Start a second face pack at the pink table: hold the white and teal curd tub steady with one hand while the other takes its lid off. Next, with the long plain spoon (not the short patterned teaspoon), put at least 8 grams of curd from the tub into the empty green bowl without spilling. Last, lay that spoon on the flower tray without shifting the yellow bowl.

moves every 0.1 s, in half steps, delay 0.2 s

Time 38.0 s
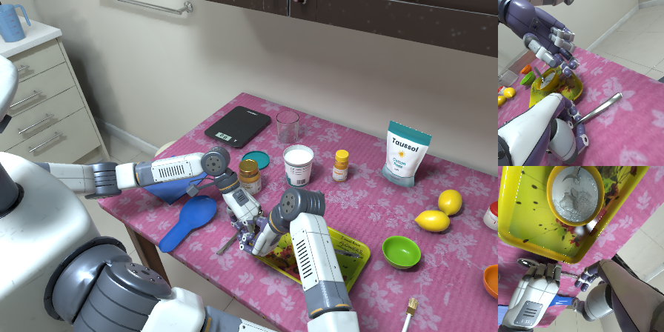C542 R483687395425532557503589454019t515530624i524564625m506564625r490540566l479539560e522661298 L480713414496600497429499570000t518460605i520449606m507456564r490460558l479460552e387674432

L507478507r500499499
L507478507499502499500i500505498r499499499l500499499
L507482507r499499499
L504486504t501495498r499499499
L504490501t501494497i501505497r500499499
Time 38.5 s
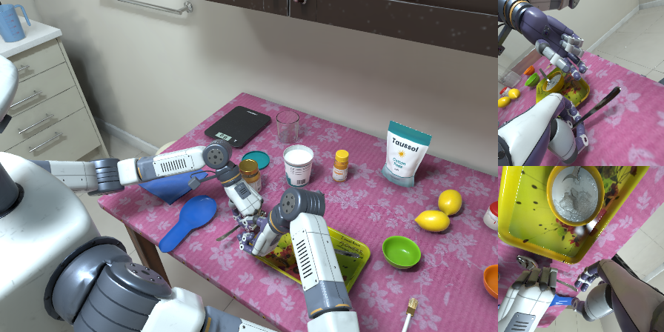C542 R483687395425532557503589454019t515530624i524564625m506564625r490540566l479539560e522661298 L482708416496600496429500571000t518460606i519450607m507455563r490458556l478459551e389671433

hold
hold
hold
R492512506500498497500
R482524513498498496500
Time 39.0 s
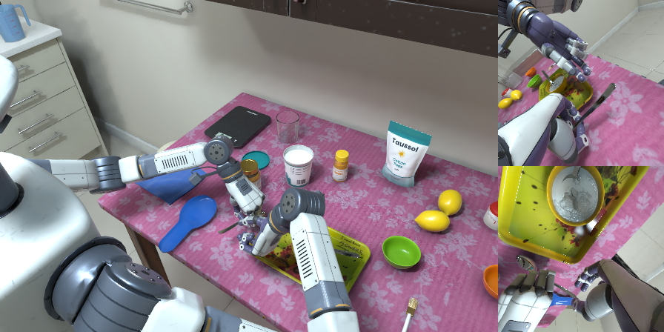C542 R483687395425532557503589454019t515530624i524564625m506564625r490540566l479539560e522661298 L482706416496600496429500571000t518460606i519450607m507455563r490457556l478458551e390671434

R477528517498498496500
R475526518498498496500
R472522518
R471518520499498499500
R475514518
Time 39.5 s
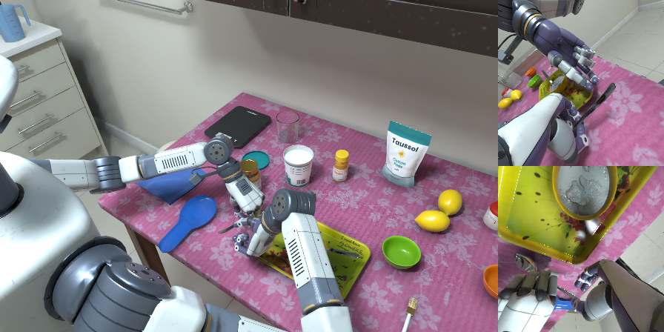C542 R478693399425535556507588453019t515530624i524564625m506564625r490540566l479539560e520665303 L482706416496600496429500571000t518460606i519450607m507455563r490457556l478458551e390671434

R479510514
R485508511
R489506509 L500500500
hold
R499500501
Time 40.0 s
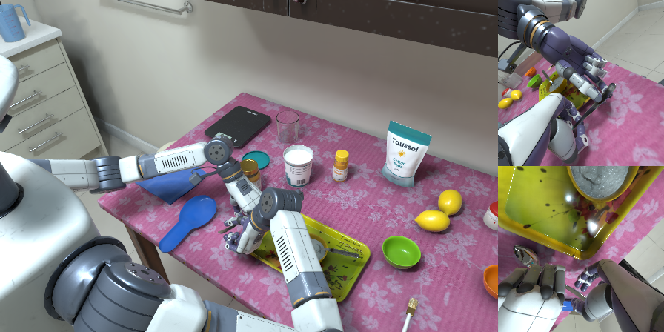C542 R472696402424536555507588453019t515530624i524564625m506564625r490540566l479539560e518668308 L482706416496600496429500571000t518460606i519450607m507455563r490457556l478458551e390671434

hold
hold
Rt501510500i498495500m498493499
hold
Rt501511500i498494500m499493499
Rt501507499i499493498m500493498
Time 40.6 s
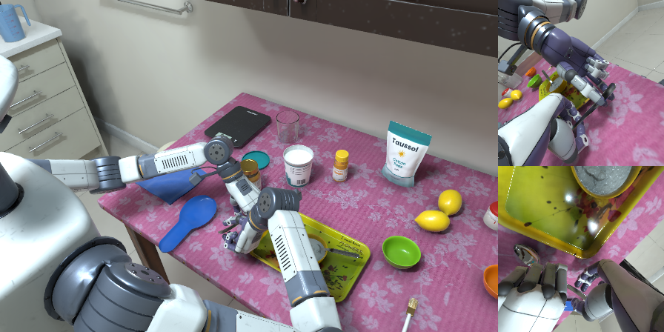C542 R472696403425536555507588453013t516534624i523562626m505561625r490540566l479539560e518668308 L482707416496600496429500571000t518460606i519450607m507455563r490457556l478458551e390671434

Rt500504499i499492498m500493498
Rt500505498i499492497m500492497
Rt500507497i499493498m500492497 Lt501496498i501503498
Rt500511496i500492497m501491496
Rt500514494i500492497m501491495 Lt501495498i501504498
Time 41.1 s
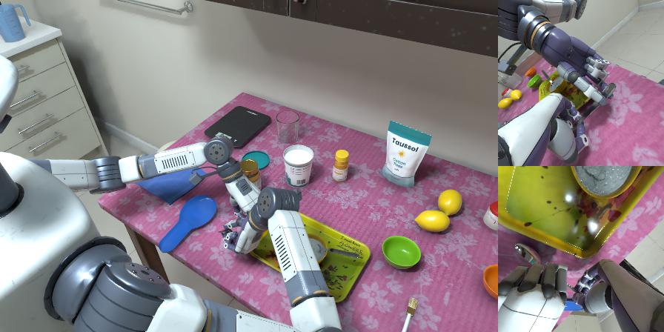C542 R472696403424536555507588453000t516539624i521553624m504553623r490540566l479539560e518668308 L482707416496600496429500571000t518460606i519450607m507455563r490457556l478458551e390671434

Rt501518493i500491496m501491494
Rt501521492i499491496m501491494 Lt500494497i500505497
hold
hold
Lt501496498i501503498m500500501r500500501l500500501
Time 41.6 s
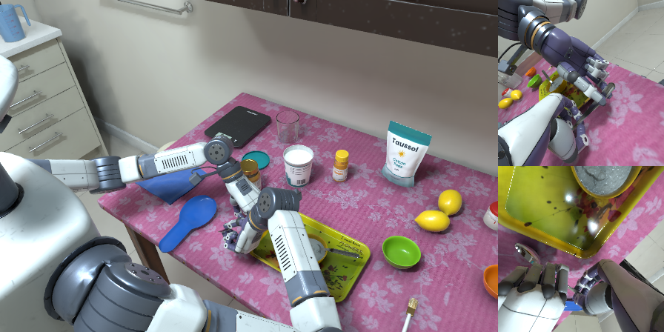C542 R472696403424536555507588453000t516540624i521552624m505552622r490540566l479539560e518668308 L482706416496600496429500571000t518460606i519450607m507455563r490457556l478458551e390671434

Lt500503500i499495500m500502503r500502503l501501503
Lt500511501i498485500m500502509r500502506l501502507
Lt500514501i498483500m500500506r500502509l500502505
Li498487501m500500504l500501503
Lt500505500i500495501m499500505l500500502
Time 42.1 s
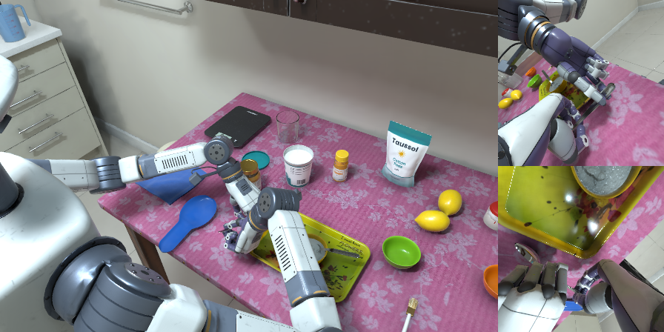C542 R472696403425536555507588453000t516540624i521552624m506552623r490540566l479539560e518668308 L482706416496600496429500571002t517466606i518441607m507457568r490459560l479460555e390671434

Li500499500
hold
Ll501500501
hold
hold
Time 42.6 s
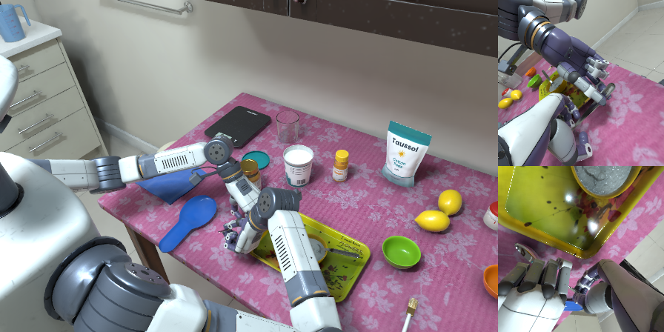C542 R472696403425536555507588453000t516540624i521552624m506552623r490540566l479539560e518668308 L482706416496600496429500571014t518474607i517432607m506457574r490460566l479461559e390671434

Ll500500501
L500488500
L500466500e501484514
L500440511500498497500
L498418528501494493500
R500488500 L494414551501490484500
R500468500 L492422574500484476500
R499442501 L491436590500482470500
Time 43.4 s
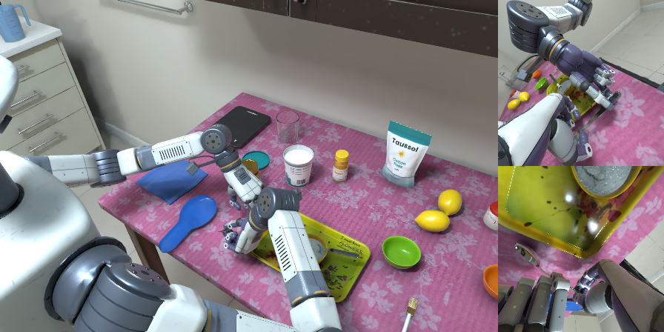C542 R472696403424536555507588453000t516540624i521552624m506552623r490540566l479539560e518668308 L483693420500600497427502569014t518474607i517432607m506457574r490460566l479461560e388665439

R499416501t498506498i499495498m499498499 L489444598502480469500
R503402506503502500500t497508497i499492497m499498500 L487452600502480469500
R509400511506502500500t497511496i499490496 L490454599500478467500
R520410529514504497500t497514495m499498500 L489456601501478466500
R530426550524508495500t498516494m499498499 L489458601503478467500
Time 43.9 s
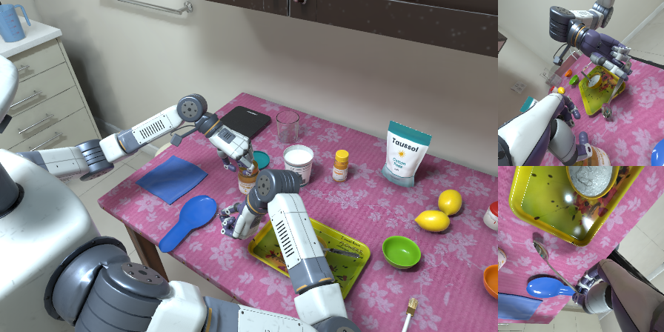C542 R473677404425535556507589454000t516539624i521553624m505550622r490540566l479539560e523662313 L481677444527596499420523556014t518474607i517432607m506457574r490460566l479461560e375664444

R542448566531510493500t498519492i499490495m499497498 L490460602503478467500
R550466576537512493500 L490460602501478466500
R554480583539514493500 L492464591500480470500
R554490583539514493500 L494472568502486477500
R556502584541514491500 L496482543501490484500
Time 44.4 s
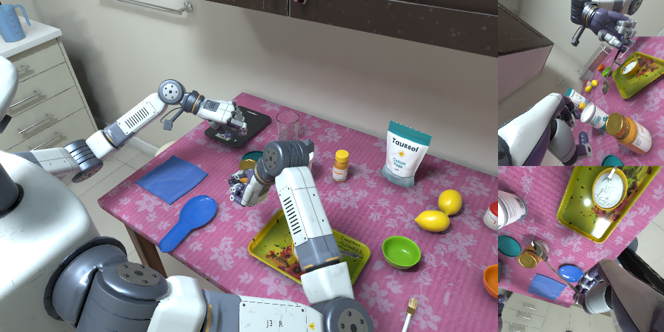C542 R483662419432524569510597476000t516541624i520554624m504551622r490540566l479539560e523660319 L479665471554584508421546540014t517474607i517432607m506457574r490460566l479461560e369666444

R554516583539516490500e483524509 L498492520
R547526573535514491500
R536532552527510495500
R523526532517506496500
R510514512
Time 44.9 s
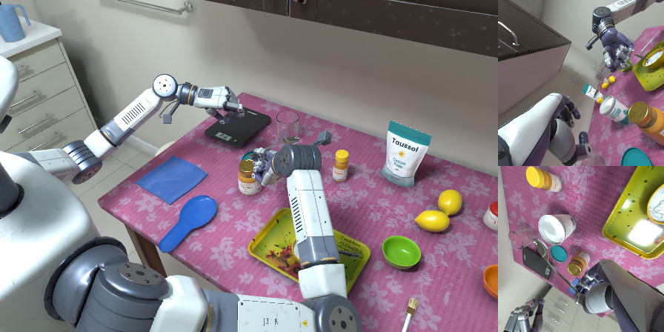C542 R496663440441504581515599507000t516541624i520554624m504551622r490540566l479539560e519666322 L479662479560579512423553536014t517474607i517432607m506457574r490460566l479461560e369666444

hold
hold
R500502500500502500500
hold
hold
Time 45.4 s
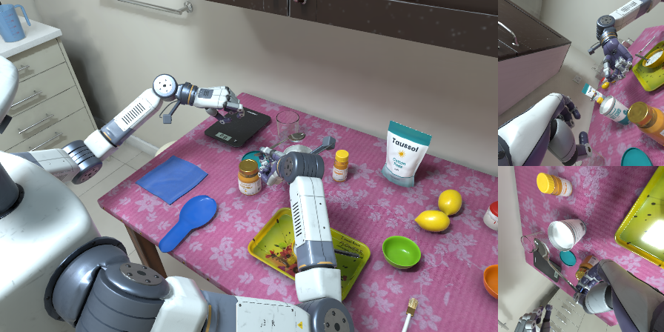C542 R498665443443500582517598512000t516541624i520554624m504551622r490540566l479539560e518667322 L479662479560579512423553536014t517474607i517432607m506457574r490460566l479461560e369666444

R500510497492500514500
R501520496481502529500
R504528498476502538500
R509530502476502538500
R517532508480500531500
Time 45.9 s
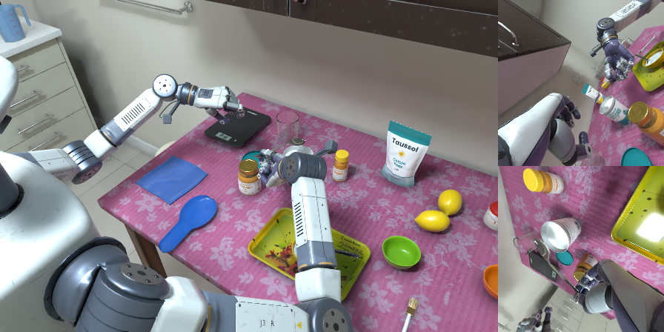C542 R499668442444499583503600503000t515541624i520554624m504551622r490540566l479539560e517668323 L479662478560579512423553536014t517474607i517432607m506457574r490460566l479461560e369666444

R522530515485500522500
R522524517489500515500
R516518515495500509500
R510510507497500503500
hold
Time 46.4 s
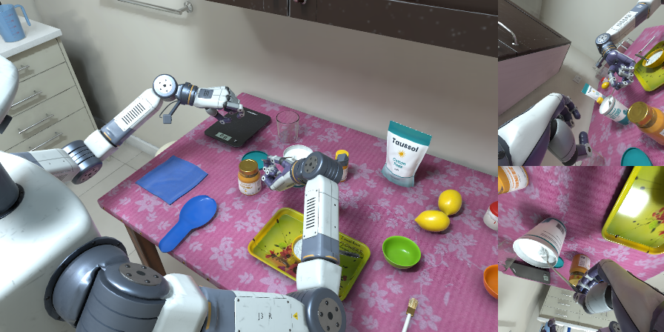C542 R503676445444499583481598489000t515541624i520554624m503551622r490540566l479539560e515668330 L479662479560579512423553536014t517474607i517432607m506457574r490460566l479461560e369666444

R500500500
hold
hold
R499500499504500496500
R490508491522500474500
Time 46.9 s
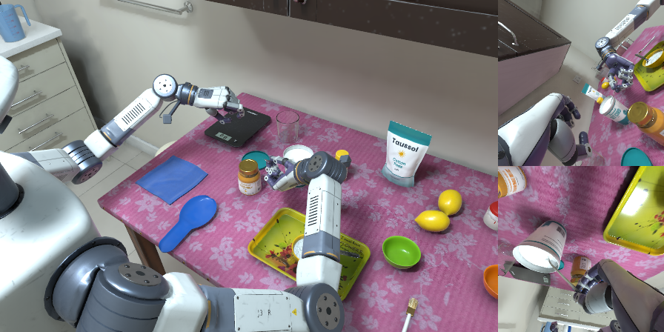C542 R504677446444499583480597488000t515541624i520554624m504551622r490540566l479539560e515667330 L479662479560579512423553536014t517474607i517432607m506457574r490460566l479461560e369666444

R478520483540500450500
R475532480550500437500
R479536481551500436500
R487522488543500447500t497503499m501500500
R493502493532500462500t497505498m501499499
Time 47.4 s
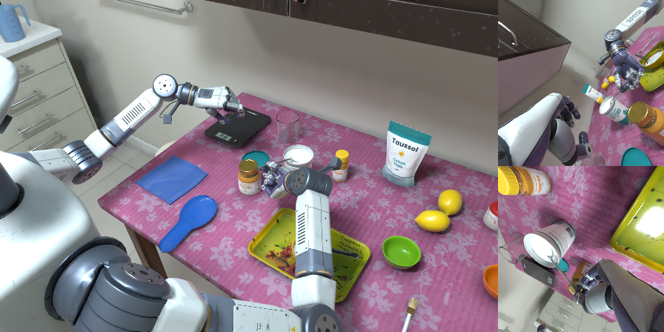C542 R500681443443496582515598515000t516541624i519555624m504550622r490540566l479539560e512675317 L479662478560579512423553536014t517474607i517432607m506457574r490460566l479461560e369666444

R499484499516502480500t497507497e501500484
R500482500t498512496m501499499
R501486501t498516494m501499499
Rt499519493
R500498500
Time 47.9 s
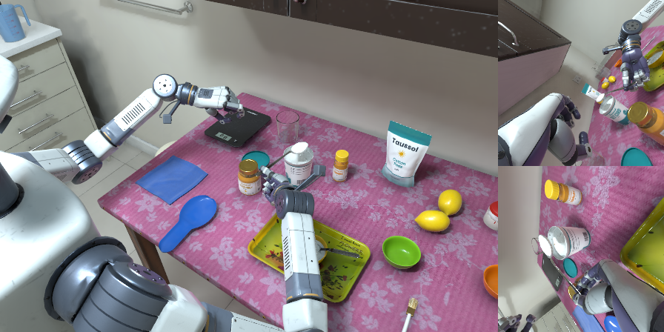C542 R499680441442494582538587533000t515539624i519553624m505550622r490540566l479539560e511676313 L479662478560579512423553536014t517474607i517432607m506457574r490460566l479461560e369666444

hold
hold
hold
hold
hold
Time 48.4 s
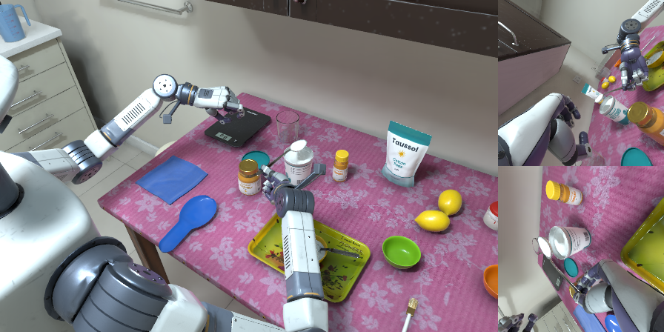C542 R499680441443494582537587532000t516541624i520555624m506551622r490540566l479539560e511676313 L479662479560579512423553536014t517474607i517432607m506457574r490460566l479461560e369666444

hold
hold
hold
hold
hold
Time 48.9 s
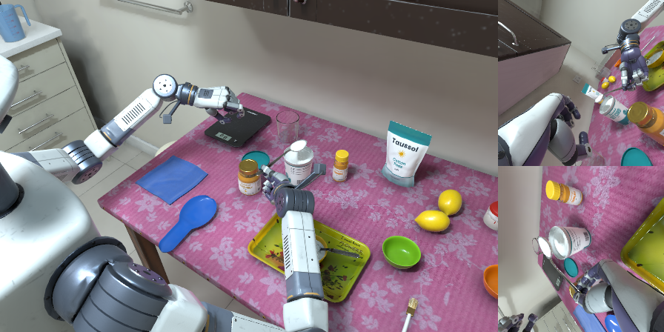C542 R499680441443494582537587532000t516541624i520555624m506551622r490540566l479539560e511676313 L479662479560579512423553536014t517474607i517432607m506457574r490460566l479461560e369666444

hold
R501494499496498502500
R504484496492496503500
R513472482490496502500
R524462468493496502500
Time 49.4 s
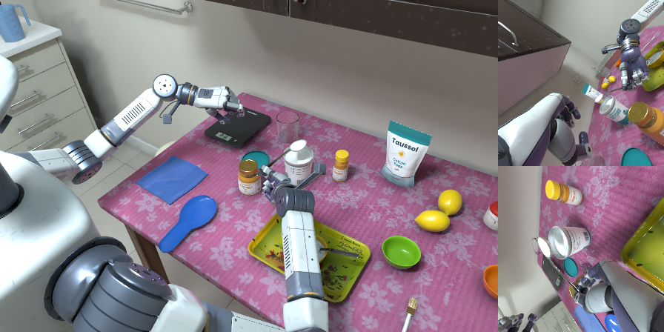C542 R499679441442495581536588531000t516541624i520555624m506551622r490540566l479539560e512675313 L479662479560579512423553536014t517474607i517432607m506457574r490460566l479461560e369666444

R538454450
R546452439499500499500
R551462433
R552474428500502500500
R556484424t497504498m499498500
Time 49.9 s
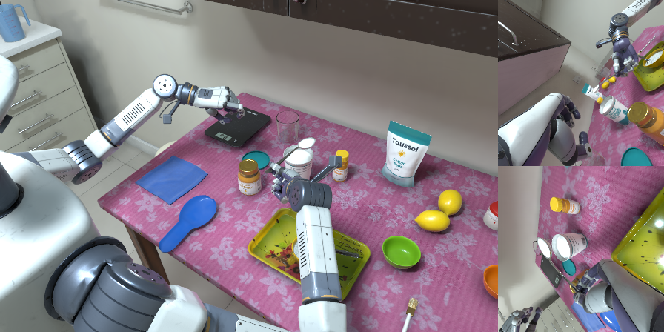C542 R507669430441499581535590527000t516541624i520555624m506551622r490540566l479539560e519667303 L479662478560579512423553536014t517474607i517432607m506457574r490460566l479461560e369666444

R556490424t497506497m499497500
R556496424500502500500t497508496m499496499
R558500423t498513495m499496499
R556504424t499517494
R559508424501502499500t499518494m500498500
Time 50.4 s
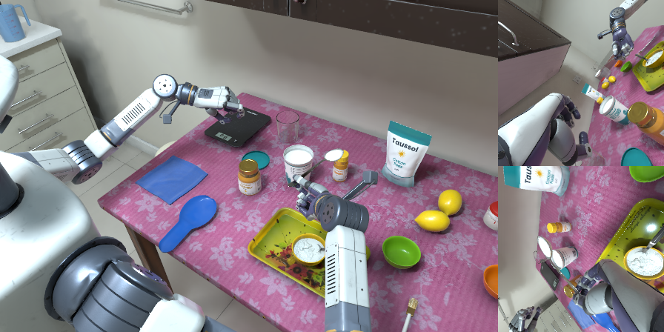C542 R522666410442499582535590526000t515538624i520553624m504549622r490540566l479539560e520659283 L479662479560579512423553536014t517474607i517432607m506457574r490460566l479461560e369666444

R558510425
R558512425
R555516426500502500500
R554524427
R554532427500502500500
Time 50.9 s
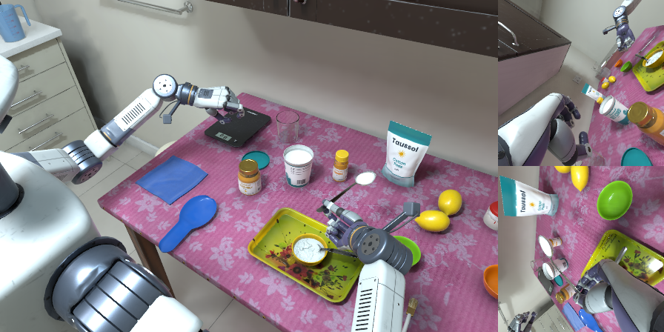C542 R537668390443499582536589526000t516540624i520554624m504550623r490540566l479539560e518651268 L479662479560579512423553536014t517474607i517432607m506457574r490460566l479461560e369666444

R552540431
R548550436
R542560443500502500500
R532560456
R523556469e490520505
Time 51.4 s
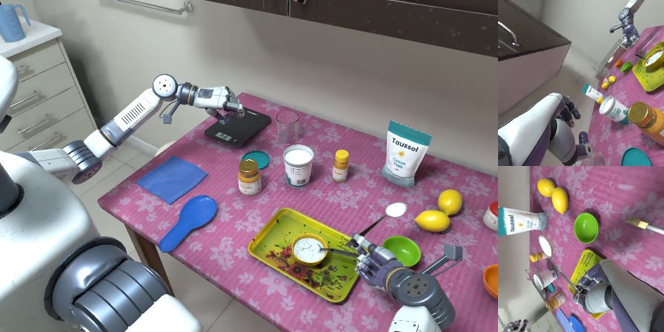C542 R550678372445499583536590526000t516540624i520554624m504550623r490540566l479539560e513653262 L479662479560579512423553536014t517474607i517432607m506457574r490460566l479461560e369666444

R512544484e495516506
R504534496e496514507
R500520500
hold
hold
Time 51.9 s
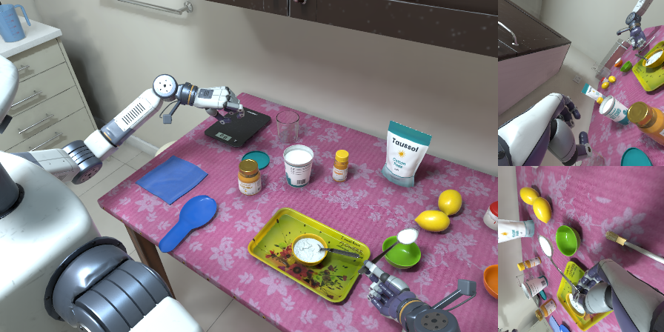C542 R554691366445499584536590525000t516540624i520554624m504550623r490540566l479539560e511657263 L479662479560579512423553536014t517474607i517432607m506457574r490460566l479461560e369666444

hold
R501498499491500498500
R503498497480500495500
R504496496467498491500
R503496494457496488500
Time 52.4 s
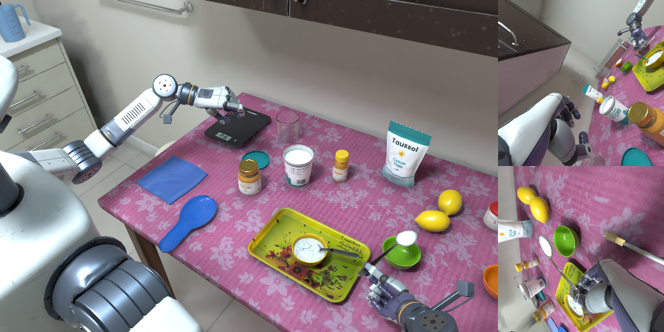C542 R554691366445503584537590522000t516540624i520554624m504550623r490540566l479539560e512654263 L479662479560579512423553536014t517474607i517432607m506457574r490460566l479461560e369666444

R505496494453494486500
R507496493453494486500
R508494494454492488500
R507494498454492488500
R506488503454490488500
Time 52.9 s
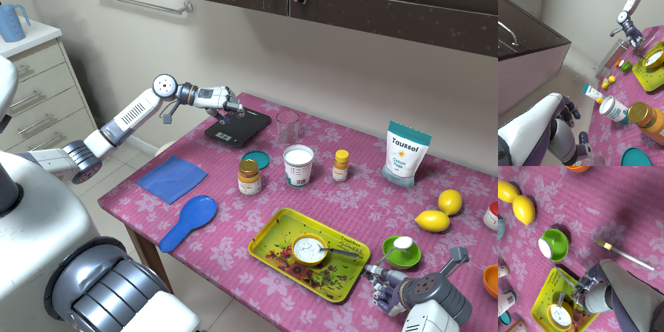C542 R556691364444539573546588488000t516540624i520554624m504550623r490540566l479539560e521641267 L479662479560579512423553536014t517474607i517432607m506457574r490460566l479461560e369666444

R506480505454488488500
R506476508453486489500
R505476510453486489500
R505476510453484489500
R505476513456482489500
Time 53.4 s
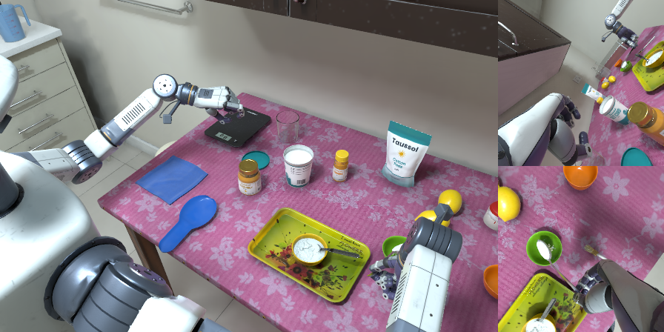C542 R558688364444570545557571460000t516541624i520554624m504550623r490540566l479539560e527644283 L479662478560579512423553536014t517474607i517432607m506457574r490460566l479461560e369666444

R503480511464486492500e517490567
R500486508474490495500
R500492503486494498500
R499498501496496499500t497505497m501501498
Rt498507497m501502499
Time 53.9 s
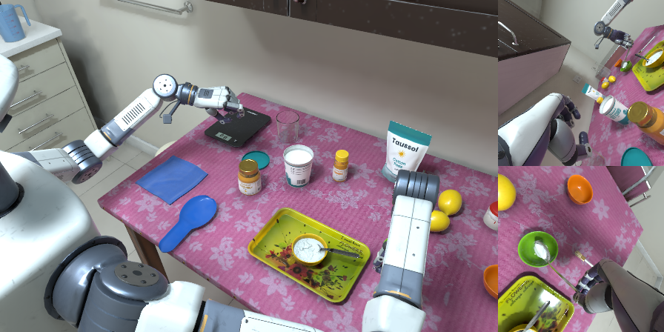C542 R559684365446583514567552447000t516541624i520554624m504550623r490540566l479539560e531643298 L479662479560579512423553536014t517474607i517432607m506457574r490460566l479461560e369666444

Rt498509495m501503499
Rt499514495m501500499
R500504500504502501500t501517494m500497498
R497518494529508507500m500493498
R492532488557518515500
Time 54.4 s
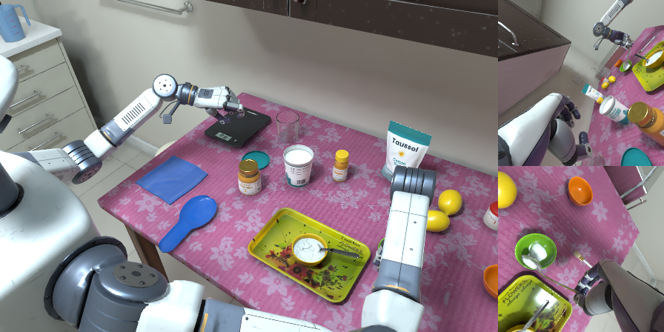C542 R559684365447584513568551447000t514540623i520552623m505553622r490540566l479539560e531643298 L479662479560579512423553536014t517474607i517432607m506457574r490460566l479461560e369666444

R491534483570522518500t500504499m499496500
R491530486570522518500t500507498m499495499
R490522493573520518500t501510497m500494498
R489512500574518520500t502515495m500495496
R492502506577514519500t502519493m501497497
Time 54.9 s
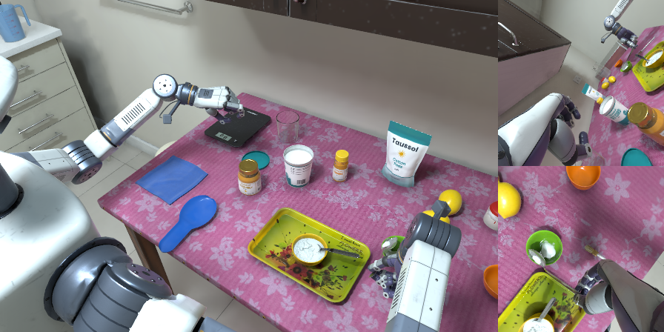C542 R556691364442558558552581472000t514538625i520552623m504550623r490540566l479539560e523641271 L479662478560579512423553536014t517474607i517432607m506457574r490460566l479461560e369666444

R496498507573512518500t502522491m500500498
R500498503551510512500
hold
R500498500
hold
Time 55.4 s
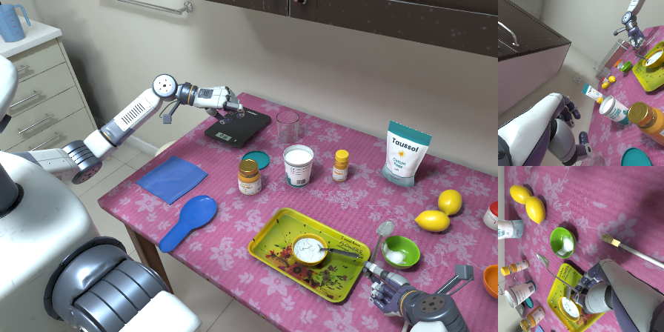C542 R555689366445509583539591516000t516541624i520554624m504550621r490540566l479539560e516645261 L479662478560579512423553536014t517474607i517432607m506457574r490460566l479461560e369666444

hold
hold
hold
hold
hold
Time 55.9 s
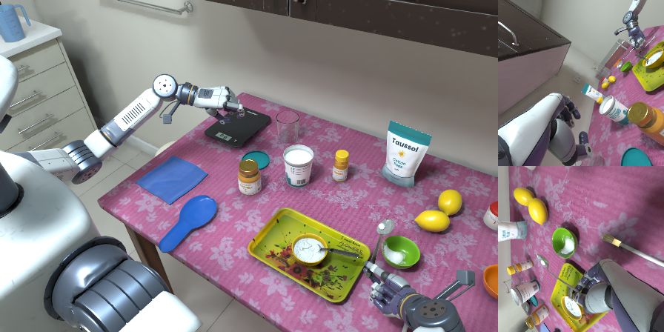C542 R555689366445509583539591516000t516541624i520554624m504551621r490540566l479539560e516645261 L479662478560579512423553536014t517474607i517432607m506457574r490460566l479461560e369666444

hold
hold
hold
hold
R500496500
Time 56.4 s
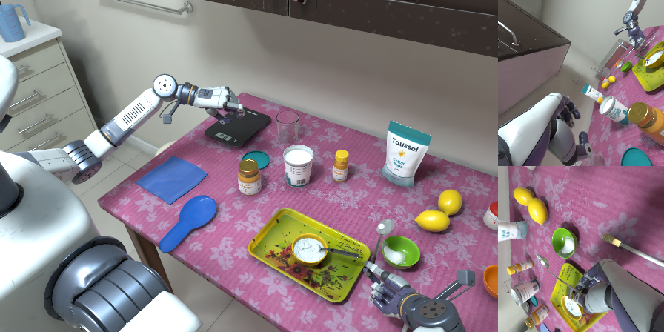C542 R555689366445509583539591516000t516541624i520554624m504551621r490540566l479539560e516645261 L479662479560579512423553536014t517474607i517432607m506457574r490460566l479461560e369666444

R497476506e507476495
R489452515500500503500
R468436544500502508500
R449434573501506514500
R436442593501506517500
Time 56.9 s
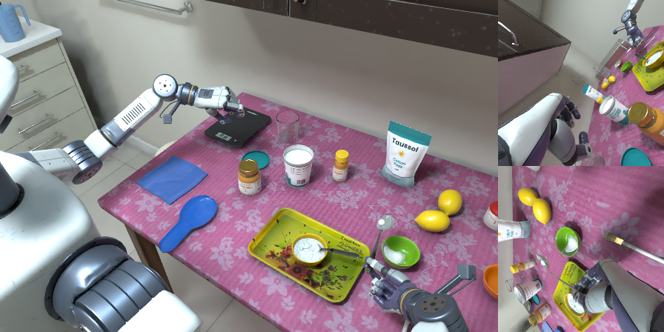C542 R553683368445508583538591516000t516541624i520554624m504551621r490540566l479539560e518639261 L479662478560579512423553536014t517474607i517432607m506457574r490460566l479461560e369666444

R431456599501506517500
R428468602502506518500
R428474602501508520500
R425476602501508520500
R426478604501508520500
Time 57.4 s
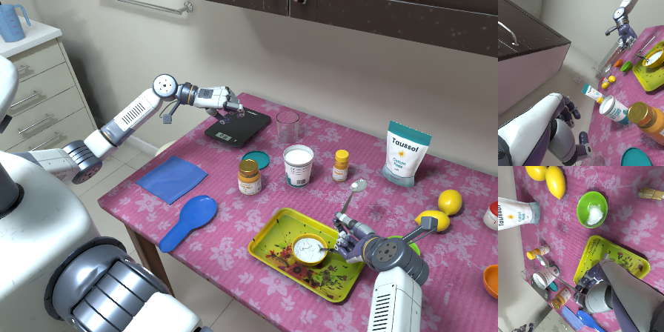C542 R536670393449499586524596515000t516541624i520554624m504551621r490540566l479539560e522647273 L479662479560579512423553536014t517474607i517432607m506457574r490460566l479461560e369666444

R425482605501508520500
R426488604501508520500
R426498604501508520500
R428508599501506517500
R440514583501506514500
